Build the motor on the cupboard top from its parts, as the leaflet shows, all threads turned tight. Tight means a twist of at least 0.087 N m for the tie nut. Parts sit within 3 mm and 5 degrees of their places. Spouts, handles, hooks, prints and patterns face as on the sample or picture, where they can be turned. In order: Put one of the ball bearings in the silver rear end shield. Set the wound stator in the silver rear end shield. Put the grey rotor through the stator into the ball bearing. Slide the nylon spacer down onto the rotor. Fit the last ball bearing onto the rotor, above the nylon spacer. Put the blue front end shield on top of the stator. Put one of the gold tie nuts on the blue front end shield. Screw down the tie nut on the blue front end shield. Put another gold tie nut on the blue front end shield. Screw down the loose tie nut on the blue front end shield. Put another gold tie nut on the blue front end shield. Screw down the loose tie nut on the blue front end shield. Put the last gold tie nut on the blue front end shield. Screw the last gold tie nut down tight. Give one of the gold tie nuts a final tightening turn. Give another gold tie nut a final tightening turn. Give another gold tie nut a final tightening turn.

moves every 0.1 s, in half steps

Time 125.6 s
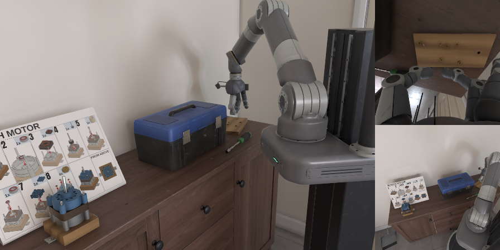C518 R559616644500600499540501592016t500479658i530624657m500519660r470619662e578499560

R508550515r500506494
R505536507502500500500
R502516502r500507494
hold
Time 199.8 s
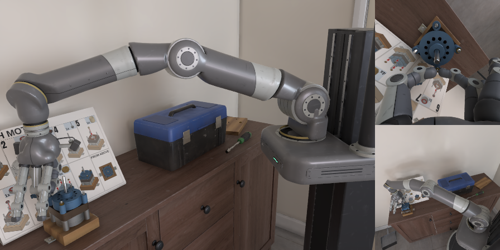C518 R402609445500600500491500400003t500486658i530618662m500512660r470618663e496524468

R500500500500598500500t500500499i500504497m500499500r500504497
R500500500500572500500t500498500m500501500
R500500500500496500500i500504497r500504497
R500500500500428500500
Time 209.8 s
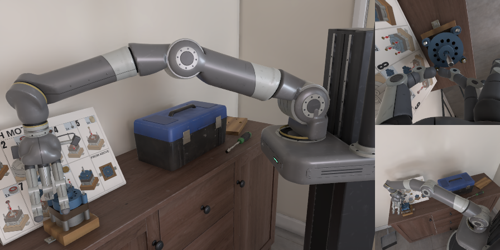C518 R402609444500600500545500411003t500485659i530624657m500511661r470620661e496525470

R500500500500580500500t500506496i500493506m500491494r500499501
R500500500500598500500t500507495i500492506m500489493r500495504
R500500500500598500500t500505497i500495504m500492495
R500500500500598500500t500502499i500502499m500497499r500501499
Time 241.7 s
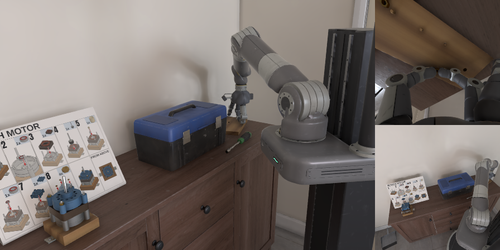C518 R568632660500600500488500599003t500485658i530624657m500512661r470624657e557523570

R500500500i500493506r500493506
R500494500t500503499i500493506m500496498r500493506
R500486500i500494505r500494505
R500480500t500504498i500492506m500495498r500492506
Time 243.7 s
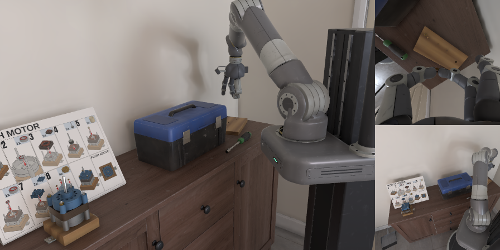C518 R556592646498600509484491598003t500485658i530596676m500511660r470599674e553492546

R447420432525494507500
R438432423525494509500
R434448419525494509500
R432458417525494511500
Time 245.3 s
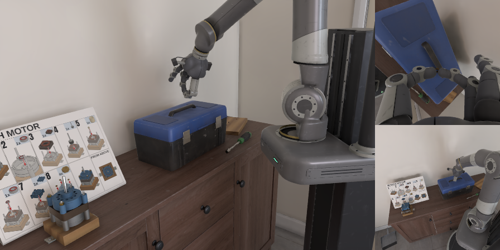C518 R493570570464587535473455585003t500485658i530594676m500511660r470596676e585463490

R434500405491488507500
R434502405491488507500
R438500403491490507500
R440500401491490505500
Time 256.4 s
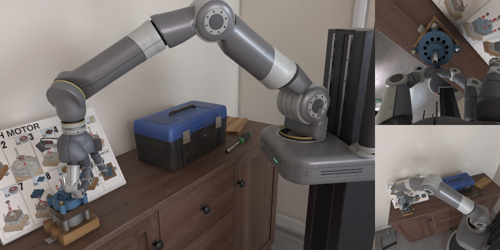C518 R424609447500600500513500599002t500485659i530619662m500511661r470614666e514499459

R500500500500600500500t500499501i500505496m500501501r500506495
R500500500500562500500t500498500m500503500e501504488
R500500500500520500500t500497500m500503500
Rt500499500
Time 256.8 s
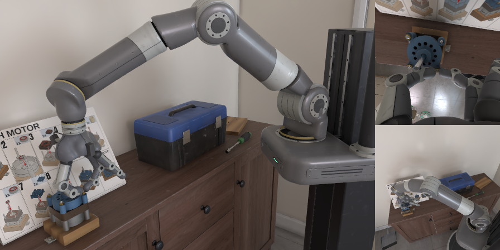C518 R424609447500600500559500581006t500484659i530624658m500513661r470618663e515500456

Ri500501499r500505496
R500500498500492500500t500501499r500506495
R500500500500452500500m500500499
R500500502500412500500r500504496
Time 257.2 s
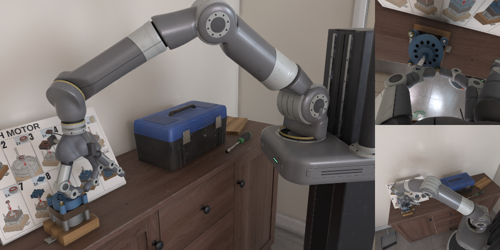C518 R424609446500600500544500590007t500484658i530624657m500514661r470622659e514500457

R500500502500396500500
R498498500500392500500t500504500m500496500
R498498498500392500500t500501500m500495500
R500498500500408500500m500495500
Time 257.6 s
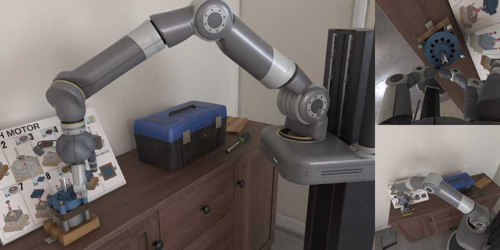C518 R424609447500600500464500593003t500485658i530625657m500512661r470620661e513499464

R500500500500486500500t500501499m500498498
R502500500500568500500t500504497i500496503m500495496r500501499
R502500498500602500500t500507496i500493506m500491494r500497502
R500500500500608500500t500506497i500495504m500492495r500497503
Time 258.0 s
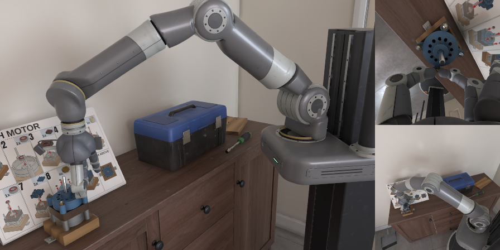C518 R424609447500600500492500600003t500485658i530621660m500511660r470618663e513499461

R500500500500608500500t500502499i500501499m500497498r500502499
R500500500500592500500t500499500i500505496m500501500r500505496
R500500500500514500500t500498500
R500500500500432500500m500501500
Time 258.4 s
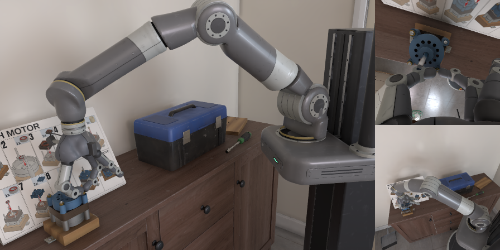C518 R424609446500600500543500590004t500485658i530624658m500512660r470619662e514500456

R500500502500398500500t500499500
R500500500500392500500t500505500m500495500r500505495
R498498500500392500500
R498498500500408500500t500502500m500499500e492496533
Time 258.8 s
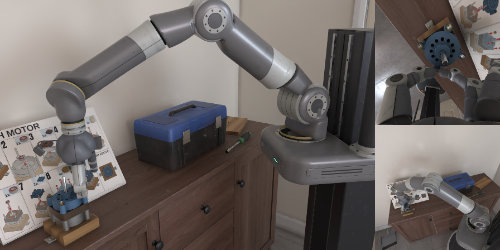C518 R424609447500600500464500593003t500485659i530624657m500512661r470620661e513499463

R500500500500486500500t500502497m500495496r500504497
R502502500500568500500t500505496i500496504m500491494r500500499
R502500500500602500500t500507495i500491507m500489493r500496504
R502500500500608500500t500505496i500494505m500491495
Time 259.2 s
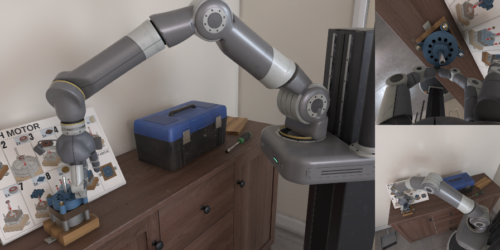C518 R424609447500600500492500600002t500485658i530620661m500511660r470619661e513499461

R502500500500608500500t500502499i500502499m500497499r500500501
R500500500500592500500t500499500i500506495m500501500r500503498
R500500500500516500500t500498500i500505496m500502500r500504497
R500500500500432500500
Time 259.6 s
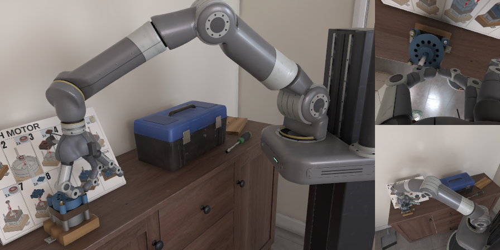C518 R424609447500600500543500590004t500485658i530622660m500512660r470620661e514500457

R500500500500398500500t500499500
R500500500500392500500t500505500i500502498m500495500r500504496
R498498500500392500500
R498498500500406500500t500506499m500500499r500503497
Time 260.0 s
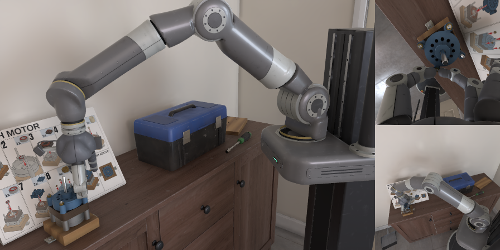C518 R424609447500600500464500593003t500485659i530624657m500512661r470622660e513499463

R500502500500486500500t500503497i500499501m500495496r500502498
R502502502500568500500t500504496i500494505m500491494r500499501
R502500502500604500500t500506495i500493506m500487493r500495504
R502500500500610500500t500505497i500496504m500491495
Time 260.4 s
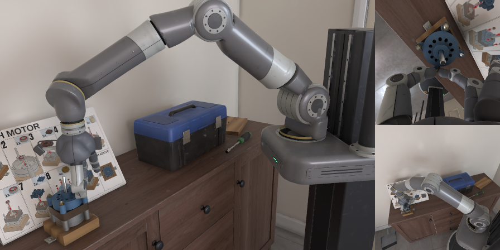C518 R424609447500600500491500600002t500486659i530620661m500511660r470619662e513499461

R502500500500610500500t500502499i500502498m500497499r500501500
R502500500500592500500t500499500i500505496m500501500r500504497e506504481
R500500500500514500500t500498500m500503500
R500500500500432500500
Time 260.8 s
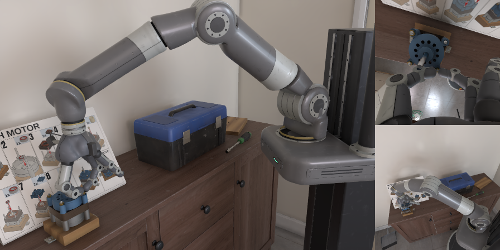C518 R424609447500600500543500590004t500485659i530621661m500512660r470620662e514500457

R500500500500398500500t500499500m500502500r500502498
R500500500500392500500t500505499i500503497m500495500r500505496
R498498500500392500500t500506499
R498498500500408500500m500495500
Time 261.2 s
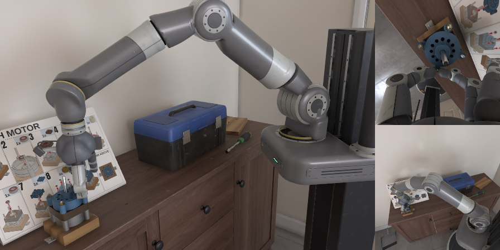C518 R424609447500600500464500593003t500486659i530622659m500512661r470621660e513499464

R500500500500484500500t500502498i500502498m500496497r500502498
R502502502500568500500t500503496i500499501m500494495r500498501
R502502500500604500500t500506496i500497503m500492495r500496503
R502500500500608500500t500505498m500493497
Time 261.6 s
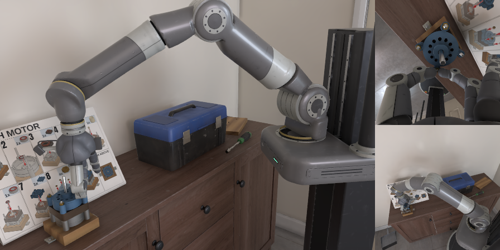C518 R424609447500600500492500600003t500486658i530620661m500512660r470617664e513499461

R502500500500608500500t500502500i500501500m500498500r500504497
R502500500500600500500t500499500i500503498m500501500r500507494
R500500500500562500500t500498500m500503500
hold
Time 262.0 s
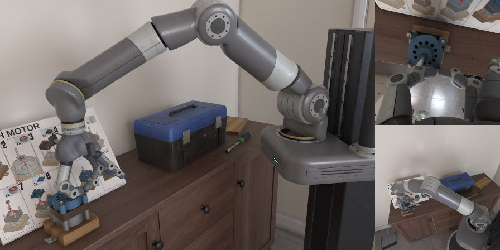C518 R424609447500600500557500582004t500485659i530620661m500513661r470618663e514500455

R500500500i500502499r500504496
Ri500502498r500506495
R500500500500492500500t500500499i500502498m500500499r500505496
R500500500500454500500i500502498m500499499r500505496
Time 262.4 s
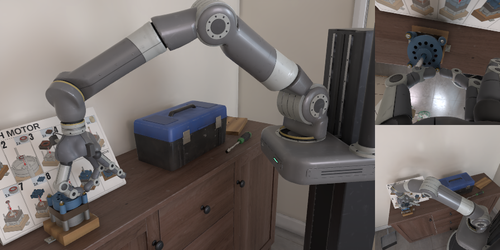C518 R424609447500600500556500583007t500484659i530621661m500514661r470620661e514500455

R500500502500412500500i500505496r500504496
R500498502500394500500
R500498500500392500500t500504500i500503497m500496500r500503497
R498500500500394500500t500501500m500495500e492494537
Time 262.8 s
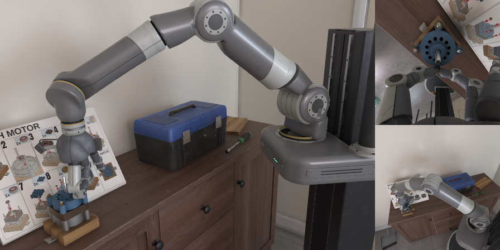C518 R424609447500600501484499599005t500485658i530624657m500513660r470621661e513499461

R500500500500408500500t500499500m500495500
R500500500498486500500t500502498m500497498r500503497
R502500498498568500500t500505497i500494505m500495496r500500499
R502500498500604500500t500508495i500493506m500491493r500496503
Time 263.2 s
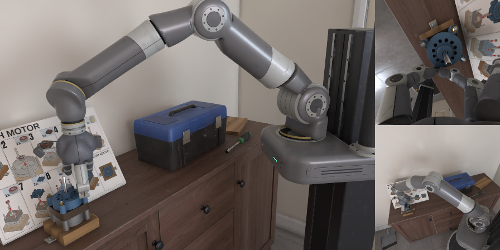C518 R424609447500600500471500596003t500485658i530623658m500511660r470620662e513499463

R500500500500608500500t500505497i500495504m500492495r500497502
R500500500500608500500t500501499i500502498m500497498r500503498
R500500500500594500500t500498500i500505495m500500501r500507494
R500500500500514500500t500497500i500505496m500501500
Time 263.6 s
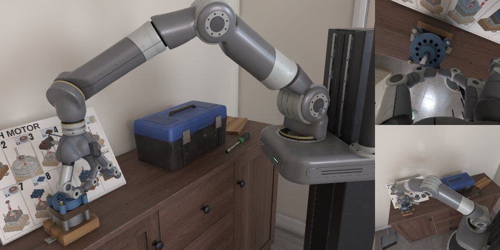C518 R424609447500600500549500587003t500485658i530621660m500512660r470615665e514500457

R500500500500432500500r500505496
R500500502500398500500t500500501
R498500500500392500500t500505500i500501500m500495500r500509492
R498498500500392500500t500506500
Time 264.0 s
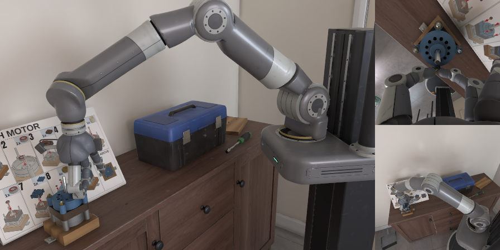C518 R424609447500600500485500599004t500484658i530625657m500512661r470620661e513499462

R500498500500406500500t500506500m500500499
R500500500500484500500t500503497i500499501m500495496r500503497
R500502500500568500500t500504496i500496503m500491494r500499501
R500502502500604500500t500506494i500492507m500487492r500495504
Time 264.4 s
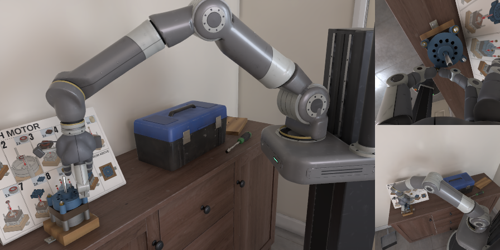C518 R424609447500600500471500596003t500486659i530623659m500512660r470620661e513499463

R502500500500610500500t500505496i500494505m500490495
R502500500500610500500t500502499i500501499m500497499r500501500e507504475
R502500500500592500500t500500501i500505496m500501500r500504497
R500500500500514500500t500498500m500503500
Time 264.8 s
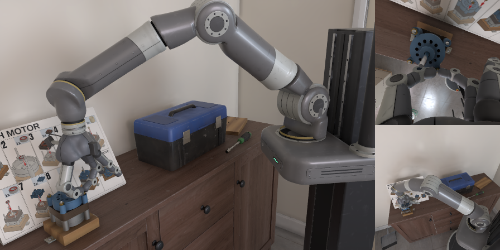C518 R424609447500600500549500587003t500485659i530618663m500511660r470619662e514500457

R500500500502432500500
R500500502500396500500i500504497m500502500r500502498
R500500500500392500500t500505499i500504497m500495500r500505496
R498498500500392500500m500495500
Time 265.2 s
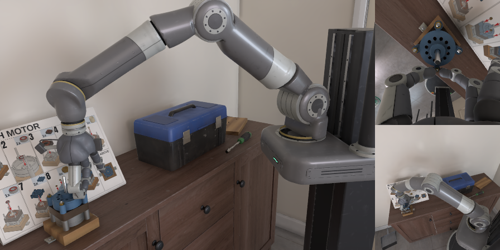C518 R424609447500600500484500599005t500484658i530623658m500513660r470620661e513499462

R500498500500408500500t500501500m500495500
R500500500500486500500t500502498m500497497
R500502500500568500500t500504496i500497502m500493495r500499501
R502502498500602500500t500508495i500493506m500490493r500494505
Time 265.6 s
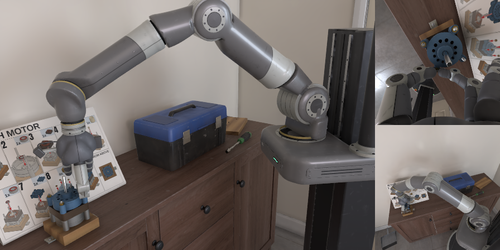C518 R424609447500600500472500596003t500485658i530622659m500511660r470622659e513499463

R500500500500608500500t500506496m500492495
R500500500500608500500t500502499i500503497m500497499r500501500
R500500500500592500500t500499500i500507494m500501500r500504496
R500500500500516500500t500498500m500502500
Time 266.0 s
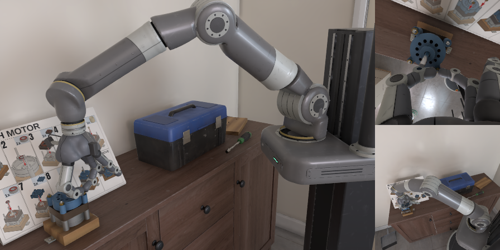C518 R424609447500600500548500588003t500486658i530618663m500512660r470619662e514500456

R500500500500432500500r500503497
R500500502500396500500
R500500502500392500500t500505500i500503497m500495500r500507494e492494539
R500500500500392500500
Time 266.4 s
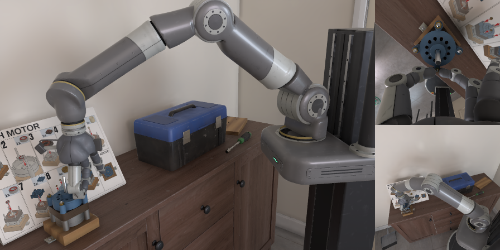C518 R424609447500600500485500599005t500485658i530622659m500513660r470618663e513499462

R500498500500408500500t500502500m500499500
R500500500500486500500t500503498i500502498m500496497r500503497
R500502500498568500500t500503497i500499500m500495496r500499501
R500502500500604500500t500505497i500498502m500493496r500497503
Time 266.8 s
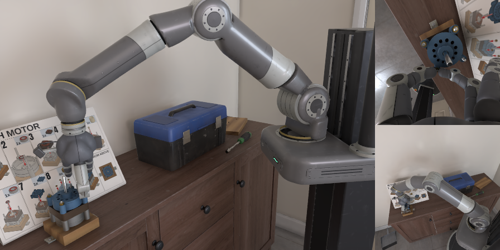C518 R424609447500600500471500596003t500486659i530619662m500512660r470621660e513499463

R500500500500610500500t500504498m500494497
R500500500500608500500t500501499i500503498m500498499r500501500
R500500500500600500500t500499500m500501500r500502498
R500500500500560500500t500498500m500502500r500502498
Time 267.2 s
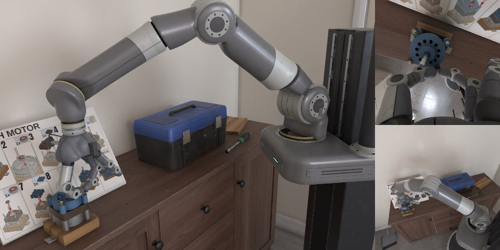C518 R424609447500600500551500586003t500486659i530619662m500512660r470620661e514500456

R500500500500520500500
Ri500502499r500503497
Ri500503497r500505495
R502500500500490500500i500503497r500505496
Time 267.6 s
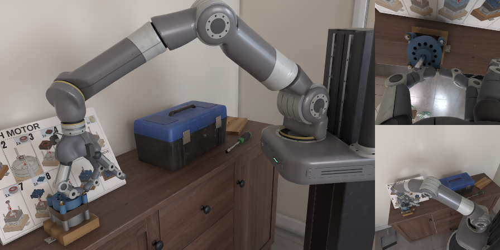C518 R424609447500600500559500581006t500484659i530621660m500514660r470617663e514500455

R500500500500452500500i500503497
R500500500500412500500i500505496r500505496
R500500502500396500500r500504496
R500500500500392500500t500505500i500504496m500495500r500503497
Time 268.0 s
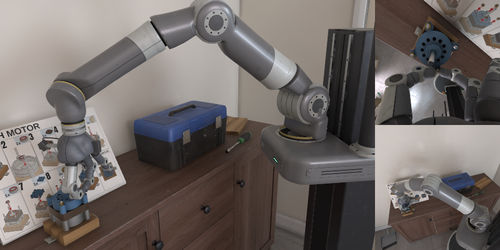C518 R424609447500600500506500600006t500484659i530623659m500514660r470622660e513499460

R498498500500392500500
R498498500500408500500t500501499m500498499
R500500502500486500500t500502497i500499501m500495496r500503498
R502502502500568500500t500503497i500494505m500494496r500499500
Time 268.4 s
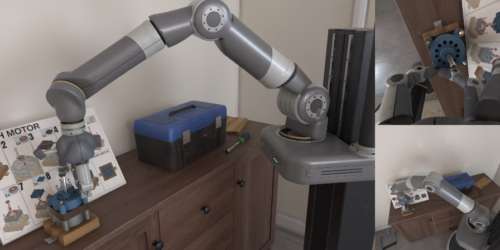C518 R424609447500600500454500589003t500485659i530624657m500511660r470622660e512499464

R502500500500602500500t500505497i500493506m500494497r500497503e504502478
R502500500500608500500t500504498i500496504m500495498
R500500500500608500500t500501499i500502498m500498499r500501500
R500500500500592500500t500499500i500505496m500501500r500502498
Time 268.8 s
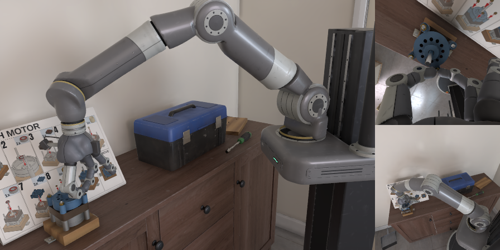C518 R424609447500600500533500594003t500485658i530619662m500511660r470620661e514500458

R500500500500514500500t500498500m500502500r500502498
R500500500500432500500
R500500502500396500500r500504497
R500500500500390500500t500505499i500501499m500495500r500506494
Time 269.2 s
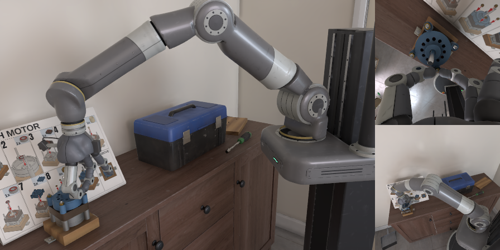C518 R424609447500600500505500600006t500484659i530624658m500513660r470619662e513499460

R500500500500392500500t500506499
R498498500500408500500m500498500
R500500500500486500500t500502498i500500499m500496497r500501500
R500502500500568500500t500505496i500497503m500491494r500497503
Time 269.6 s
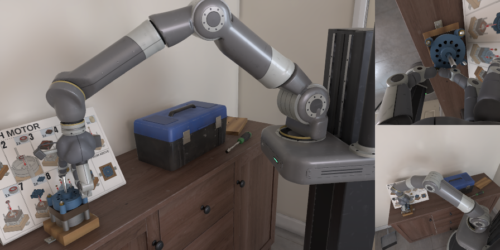C518 R424609447500600500454500589003t500486659i530623659m500512661r470624657e512499464

R502502500500602500500t500507494i500493505m500488492r500493506
R502500500500608500500t500505497m500491495r500495504
R500500500500610500500t500502499i500501499m500497498r500501499
R500500500500594500500t500499500i500505496m500501500r500505496
